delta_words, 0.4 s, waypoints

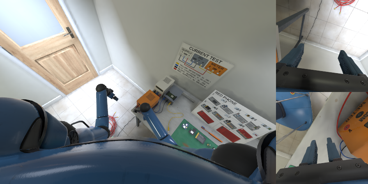R 81 833 244, 14 99 -1, 0 1 100, 28. L -245 793 435, 14 97 21, -83 0 56, 94. Base. Camera 906, 0 85 53, 100 0 0

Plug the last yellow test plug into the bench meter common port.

R right 86 up 3 near 38 cw 39 tipright 2 L right 0 B500500500
